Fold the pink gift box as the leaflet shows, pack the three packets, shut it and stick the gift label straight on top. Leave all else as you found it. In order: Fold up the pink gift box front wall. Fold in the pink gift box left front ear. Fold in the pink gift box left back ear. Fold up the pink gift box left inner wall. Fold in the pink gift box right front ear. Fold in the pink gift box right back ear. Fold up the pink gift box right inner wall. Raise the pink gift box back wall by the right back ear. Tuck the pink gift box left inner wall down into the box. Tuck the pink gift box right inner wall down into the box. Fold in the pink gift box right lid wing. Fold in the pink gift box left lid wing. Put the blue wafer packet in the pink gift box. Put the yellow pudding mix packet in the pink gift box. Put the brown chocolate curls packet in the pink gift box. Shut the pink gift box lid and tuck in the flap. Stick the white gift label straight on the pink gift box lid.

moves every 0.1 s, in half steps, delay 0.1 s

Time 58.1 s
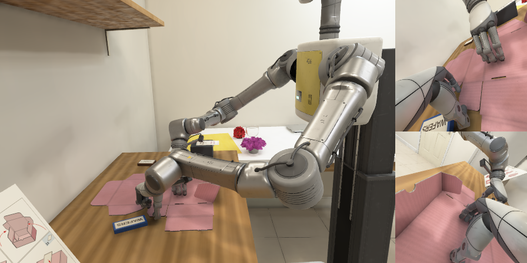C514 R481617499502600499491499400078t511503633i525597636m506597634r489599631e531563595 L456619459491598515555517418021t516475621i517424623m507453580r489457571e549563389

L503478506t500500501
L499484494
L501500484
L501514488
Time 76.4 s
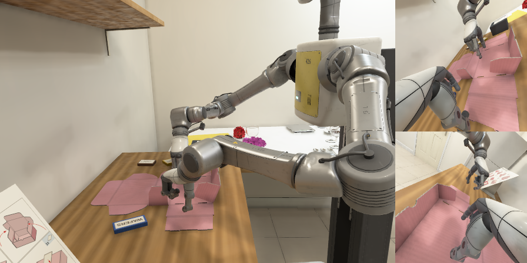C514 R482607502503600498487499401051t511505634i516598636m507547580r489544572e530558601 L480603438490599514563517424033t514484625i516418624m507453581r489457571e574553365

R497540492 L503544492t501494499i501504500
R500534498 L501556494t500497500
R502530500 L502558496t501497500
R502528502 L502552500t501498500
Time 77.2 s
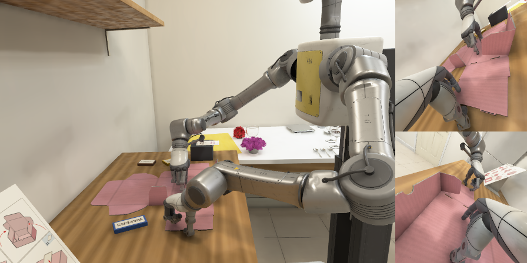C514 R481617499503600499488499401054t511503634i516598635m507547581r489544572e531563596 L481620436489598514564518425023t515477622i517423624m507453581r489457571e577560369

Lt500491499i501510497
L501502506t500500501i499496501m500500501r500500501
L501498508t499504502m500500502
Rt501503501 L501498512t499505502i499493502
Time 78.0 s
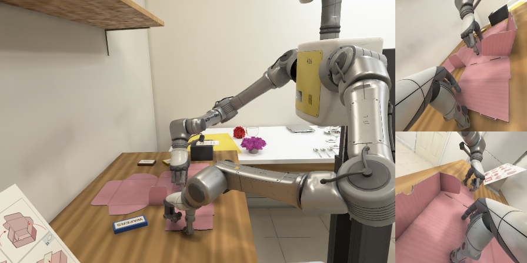C514 R481617499503600499487500401054t511503634i516598635m507547581r489544572e531563596 L481619437489599513565517426023t515477623i517424623m507453580r489457571e577561369

L501494490
Rt501504501 L501508488t500498500
L499518494t500498499
L500516502
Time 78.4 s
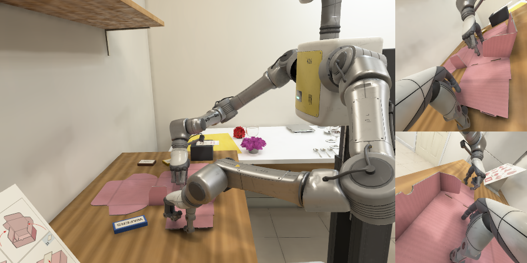C514 R481617500503600499487500401053t511503634i516598635m507547581r489544572e531563596 L481618436489598514565518426023t515477623i517424623m507453580r489457571e577560368

L501506508
Ri501500501 L501502512
Rt501504501 L499502514
L501496510
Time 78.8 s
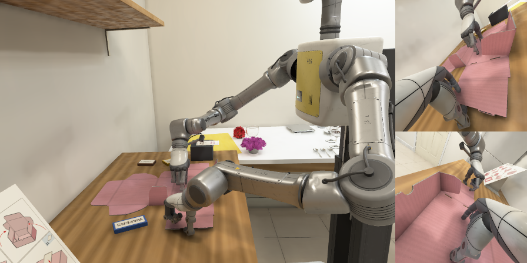C514 R481617500503600499488500401053t511503634i516598635m507547581r489544572e531563596 L481620436489598514565518426021t515475622i517424623m507453580r489457571e577561369

Ri500498500m500500499 L503488506t500499501
Rt500510500i500491500m500500498r500500498 L503478506
Rt501520499i501481499m500500496r500500497 L501468508t501497500
R503520506t502529498i502472498r500500497 L501458512
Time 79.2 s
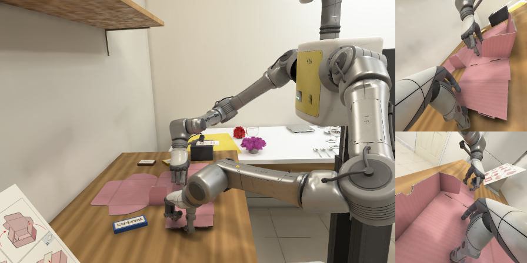C514 R481617499503600499487500401053t511503634i516597636m507547580r489544571e531563596 L481618437489598514565517426023t515477623i517424623m507453580r489457571e577560369

Rt502527499i502475499m500500497r500500497 L501452514
Rt501517500i501490500m500500497r500500497 L501460514t501496499
Rt500508500i500506501m500500497r500500497 L501476510
Rt499503500i499512501m500500497r500500497 L501488506
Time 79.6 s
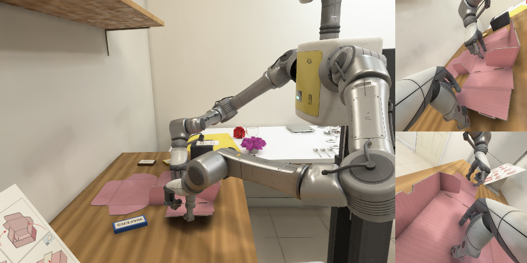C514 R481617500503600499488500401035t512511634i518576635m507547576r489544567e531562596 L481609439489598513565517426023t515477623i517424623m507453580r489457571e576558367

Rt499500500i499515501m500500497r500501497 Lt501496499
Rt499499500i499517501m500500497r500501497
Rt499498500i499517501r500501499 L500498504
Rt499497500i499515501m500500501r500500501
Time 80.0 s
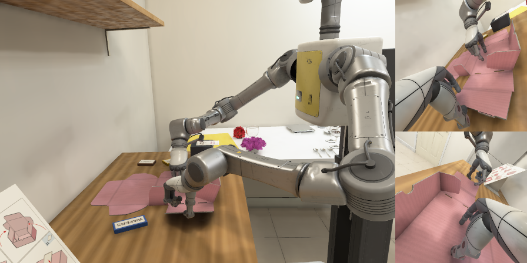C514 R481617500503600499488499401038t512510634i517580635m507547572r489544563e531562596 L481608440489598514565517426021t515475622i517424623m507453580r489457571e576557367

Ri499514500m500500503r500500503 L499482514
Rt499497500m500500504r500500504 L501460528
Rm500500504 L500450548t501497500
Ri500505500m500500503r500499503 L500454566
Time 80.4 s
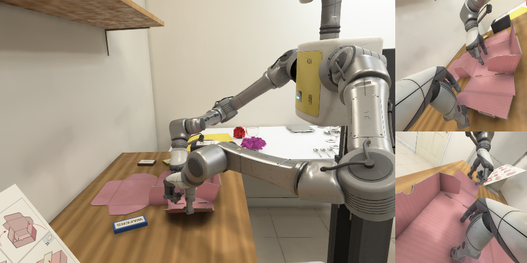C514 R481617499503600499488499401046t512508634i517591636m507547574r489545566e531563596 L481604442489598514565518426021t515475622i517424623m507453580r489457571e575557367

L501458578
Rm500500502r500499502 L501460582
Ri500505500 L504462584t500499500i500501500
Rt499497500 L504464584t500494499i501507498m500500499r500500499
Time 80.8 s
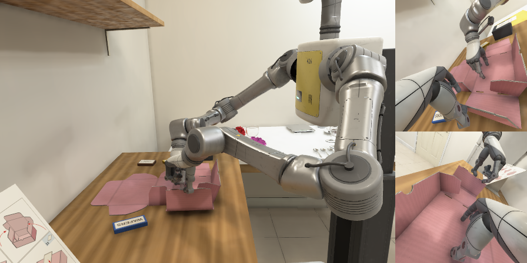C514 R481617500503600499488499401046t512508634i517592636m507547577r489544569e531563596 L482596456489599513565517426021t516475622i517424623m507453580r489457571e568560373

Rm500500501 L505474580t501487497i502514496m500500496r500500497
L507484574t502482495i503517494
Rr500500501 L505492556t500490497i501507497m500500497r500500497
L503498534t499504502i499494504m500501500r500500499
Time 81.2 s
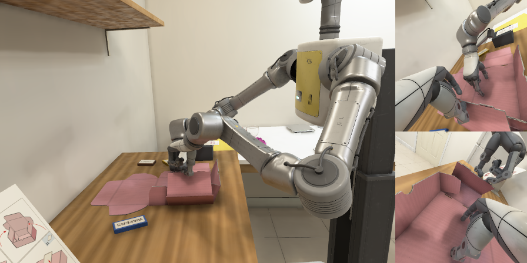C514 R481617500503600499488499401046t512508634i517592636m507547578r489543569e531563596 L482590471489598513565517426009t517468621i519433621m507453577r489457569e559564382

L501500516t498510504m500501504r500500503
Lt498511504
Lt498507503
Lt500501501m500499501
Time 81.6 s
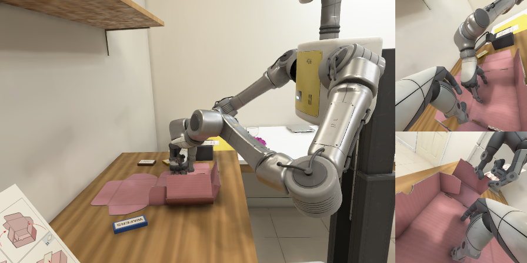C514 R481617500503600499488499401046t512508634i517593636m507547579r489543570e531563596 L483590477489598513565517426011t516470622i518430624m507454579r489457570e557566385

Lt501498500
Lt501497499
hold
L498500500
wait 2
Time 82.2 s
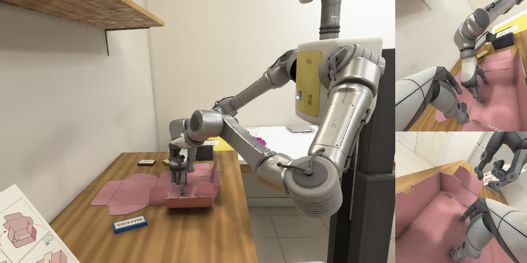C514 R481617500503600499488499401046t512508634i517593636m507547579r489543570e531563596 L483590477489598514565518426012t516470623i518430624m507453580r489457571e557566385

R505478506 L496496458
R505436506 L492492414t500501500i500498500
R507402507498504500500t500497500i500503500m500500501 L495480396500504498500t499504500i499495500e534444433
R518398516498510502500r500500501 L496468408498510498500t500501500i500499500
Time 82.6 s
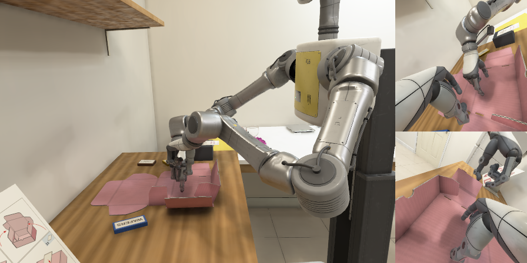C514 R481612500503600498488499401050t511505634i517596636m507547579r489543570e530560598 L481589468489598513565517426012t516470623i518429624m507453580r489457571e561562379

R529418538498520502500t500497500i500502500m500500501 L491466447492522497500t499503500i499497500
R535444557496528502500m500500501 L487472485490528497500t499503500i499497500
R538466569496534502500i500501500 L488480503492524497500
R542478568498536502500 L495488507494514497500
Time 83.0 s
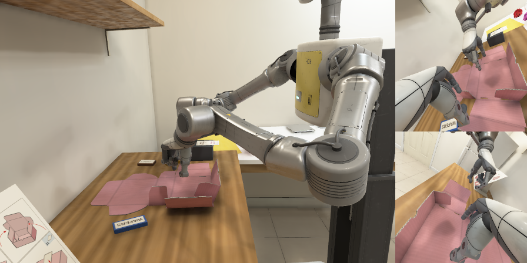C514 R485595505501600497478498403054t511503634i516599636m507547580r489543571e533556609 L480584455492599511556514418017t516472623i518426624m507453580r489457571e560549371

R546480566498536502500
R546482564498534502500 L504498500500502500500
R544482564498534502500
R540484561498534502500
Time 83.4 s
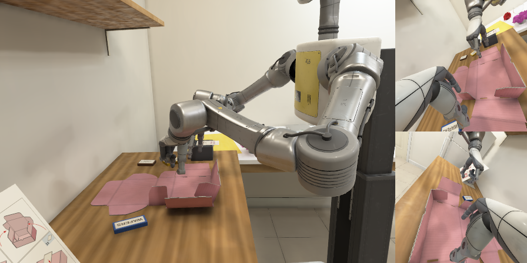C514 R494590521498600495451494413055t511502634i516599636m507547580r489543571e547559622 L479582456495599509549510413021t515475623i517423624m507453580r489457571e557546371

R530488545500524502500
R516494527500514500500
R507498511
hold
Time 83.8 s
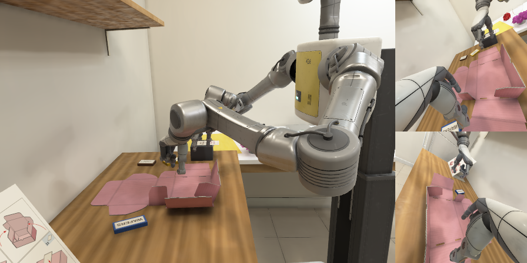C514 R500587530495600494436492423055t511502634i516599636m507547580r489543571e557561629 L479582456494599509548510413021t515475623i517423624m507453580r489457571e557546371

R502500500502500500500
hold
hold
hold
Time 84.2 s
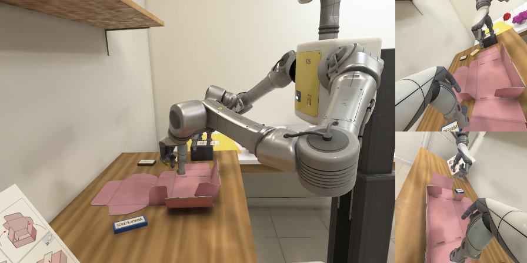C514 R500587531495600495435493424055t511502634i516599636m507547580r489543571e557561630 L479582456495599509548510413021t515475623i517423624m507453580r489457571e557546371

hold
hold
L504498500
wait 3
Lt500502500i500496500m500500501
Lt497513507i500480502m499497510r500500506
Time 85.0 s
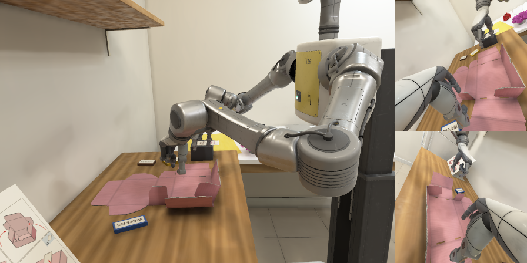C514 R500587531496600495435493424055t511502634i516599636m507547580r489543571e557561629 L479582456495599509549510413021t515475623i517423624m507453580r489457571e557546371

Lt494532510i502459500m498472535r499488531
Lt492549502i504446491m499429539r498448549
Lt493552485i507461490m500416523r499410534
Li507474487m502435500r501412506
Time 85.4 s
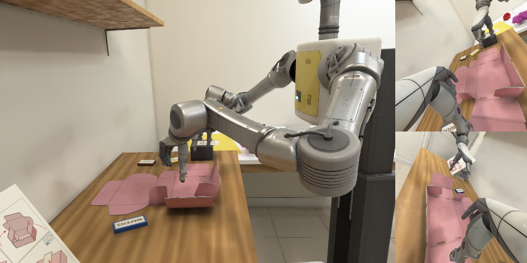C514 R500587531496600495435493424055t511502634i516599636m507547580r489543571e557561629 L479582456495599509549510413104t508514631i519375622m505410622r488431615e557546371

hold
Lt500504495m501486493
Lt500501498r500495496
R506502501500502500500t500501500 L506502524498506500500t500499500i500503503m500499501r500503503
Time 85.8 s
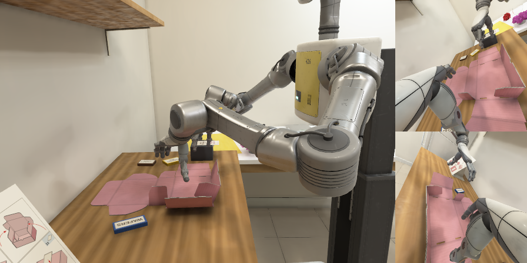C514 R500587531496600495435493424055t511502634i516599636m507547580r489543571e557561629 L479582456495599509548510413104t506539615i525358612m507360614r489358609e557546371

R512506501500508500500t500507500i500495500m500500499r500500499 L514508563498518498500t500497502i500501501m500501501
R516510503500512500500t500501500i500499500m501500500r500500501 L519510595496528496500t499491506i500505504m500505503r500507507
R516512503498512502500t500502500i500499500m500500501r500500501 L519510605496530496500t500497502i500501501m500502502r500501501
R516512503498512502500t500510500i500491500m500500499r500500499 L519510603496530496500t500496504i500504505m500505505r500503503
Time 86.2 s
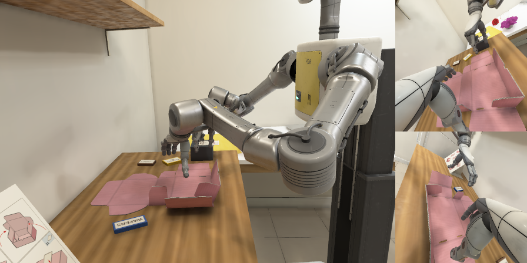C514 R502589531495600495431493428050t511506634i516597636m507547580r489543571e558563629 L481584470498600507536508407104t506534618i525362615m507361615r489363614e550548377

R518510500500512500500t500501500i500499500m499500500r500500499 L521512599496530496500t500497505i500506506m500507507r500505504
R518510500500512500500t501501499i500498499r500500499 L520516589498526496500t501492507i500509509m500510509r500509508
R516510501500512500500m500500501r500500501 L517526575498520496500t501494504i500511509m500510508r500505504
R516510501500512502500t500501499i500499499 L515538559498516498500t501492503i500511509m500510508r500506504
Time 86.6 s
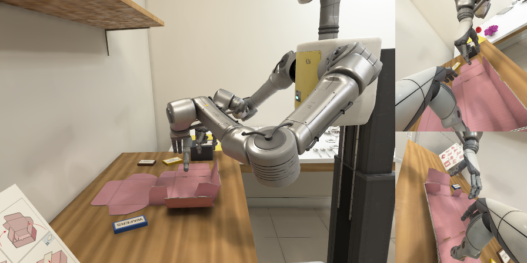C514 R505591532494600495425492435046t512508634i516594635m506547580r489543571e563568628 L485588490502600504516504401104t507528625i525368622m507370624r489369620e538551391

R518510498500512502500t500507500i500493500m500500499r500500499 L514550543500510500500t501491503i500506504m500505504r500505504
R518512498500512500500t500501499i500499499m501500500r500500501 L512562527500506500500t501492503i500506504m500505503r500508506
R518512498500512500500t500504499i500497500m500500499r499500500 L510570517i500507504m500505503r500510507
R516510501500514500500t500511499i501489499m500500498r500500498 L507574511t501496501m500505503r500511507
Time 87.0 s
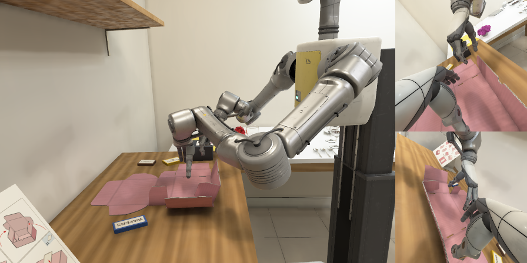C514 R509594532494600495419492442040t512512633i516590634m507547580r489543571e567573626 L487599498503600503509502400104t508518629i525378629m507378630r489376625e535556400

R516512501500512500500t500500497i500500497m500500501r501500500 L509576509t501493504i500506504m500505503r500505503
R516512499500512502500t500499495i499501494m500500501r500500501 L507568505i500505503m500505503r500505502
R516510499500512502500i499504495 L504560502t500498501m500505502
R518510500500512500500t501501496i500499497 L503540490m500503502r500502501
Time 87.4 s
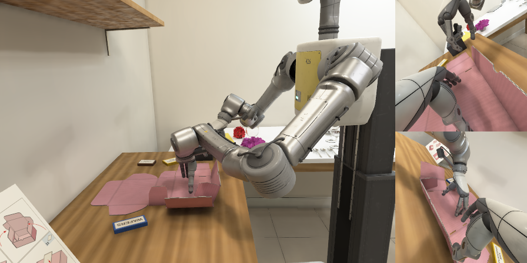C514 R512597532492600495414491450037t513514629i516588630m507547580r489543571e571578623 L488615500503600503509503400104t509512632i525385634m507384634r489385630e539564403

R518512500500512500500t500509499i501491499m500500498r500500498 L502518474t500498501i500502501m500501500
R514510499502510500500t500500499i500500499m499500500r501500500 L500510456t500491502i500505501m500502500
R508508497502508500500t500501500i500499499m500500501 L500510450t500484503i500509502m500505500
R504504496t500505500i501495499m500500498r500500498 L500512458t500484503m500506501
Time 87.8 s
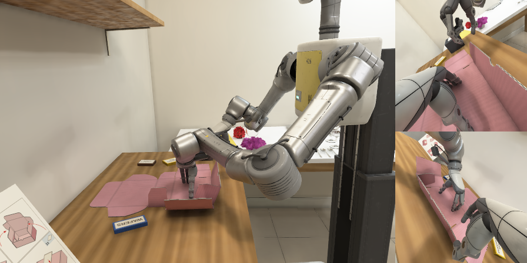C514 R515599533492600496410491457031t514518627i517584628m506547579r489543571e575582620 L488617495502600502509502400101t509505634i525391636m507386634r489386631e541565401

R504504498500504500500t500500498i500500498m501500500r499500500 L502520476t498511498i500494499m500499501
Rt500505499i500495499m500500499r500500499 L503524490t497519496
Rt500496498i499505499m500500502r500500502 Lt497524494
Rr500500501 Lt498519494
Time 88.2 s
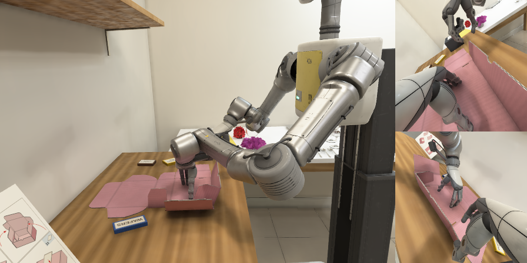C514 R516600532492600496409491459028t514520625i517581626m507547579r489543570e577583619 L488617492502600502509502400104t509507634i525388635m507387634r489386631e541563399

L503518494
hold
hold
L500500500500500500500t500502499m498500502
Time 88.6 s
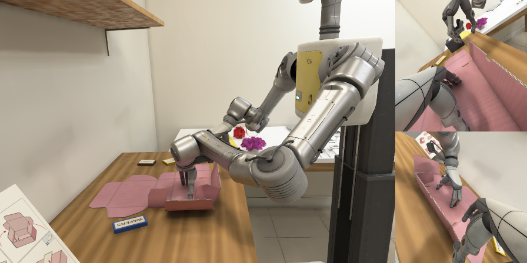C514 R515600532492600496409491459033t514517624i516585626m507547580r489543571e576583619 L488618492501600504509504401104t508517631i525387635m507386634r489386631e543564398

Lt500501499
Lt500499500
Lt500497501
Lt501495502
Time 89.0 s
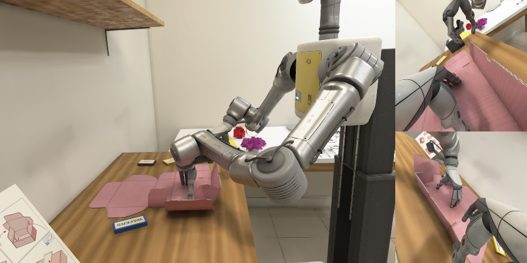C514 R515600532492600496409491459033t514517624i516585626m507547580r489543571e576583619 L488618492501600505509505401104t508518630i525387635m507386635r489386631e543564398

R502500500 L504504500t501493502
R502500500 L506512497498500496500t501492503m499501500
L508518497495500494500t501491503
R502500500 Lt501490503
L508518497498498496500t502489503m500503501
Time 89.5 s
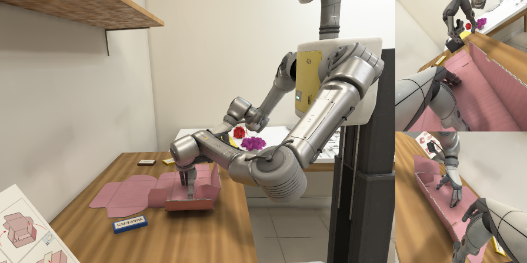C514 R515600532492600496409491459033t514517624i516585626m507547580r489543571e577583619 L488618492502600504509504400104t508515631i525387635m506384634r489386631e543564398

Lt502488504
Lt502487504m500505502
hold
R500500500t500501499i500499499 Lm500506502
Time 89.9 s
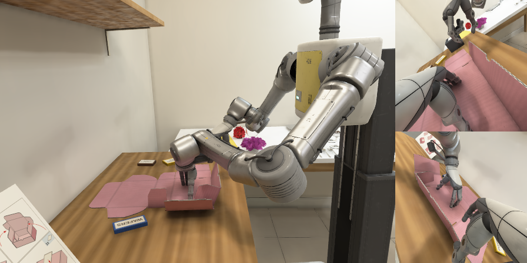C514 R516600532492600496409491459033t514517624i516585626m507547580r489543571e577583619 L488618491502600504509503400104t508514632i525387635m506384634r489386631e543564398

R493524509i500499500 Lm501507502
R482558520t501507499i501493499m500500498r500500499 Lt502488503m501508502
R474578524t500501499i500498498m500500499r501500500 Lt502487503
R472578523t500503499i500497498m500500501r501500500 Lm501509502
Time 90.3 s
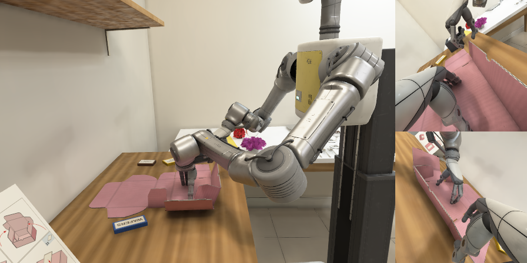C514 R513608535492600497409492459028t515520623i517581626m507547579r489543571e580583621 L488618491502600503509503400104t508514632i525387635m506383634r489386631e543564398

R467556513500492500500i500499499m500500501r500500501 Lt502487504m501509503
R460526504500480502500i500496499 Lm501510503
R457500496498472502500t501502500i501495500
R461488491498468500500t500497500i501495500 Lm501511502
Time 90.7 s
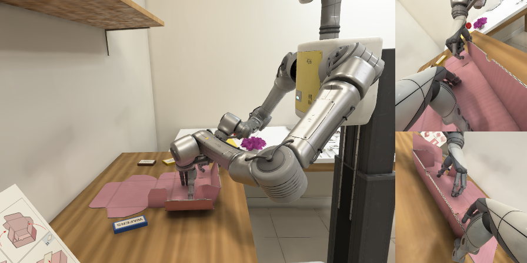C514 R505617537492600496414491450026t515521623i517579624m507547580r489543572e580582623 L488618491502600504509504400104t508513632i525387635m506384635r489386631e543564398

R467484487500464500500t500502499i501497499r500500499
R472484480500464500500t500504499i500496498m500500498r500500498 Lt502487503m501512502
R476484474500464500500t501508499i501495498m500500497r500500497 Lt502486504
R481486470498464500500t501508499i501494499m500500496r500500497 Lm501512503
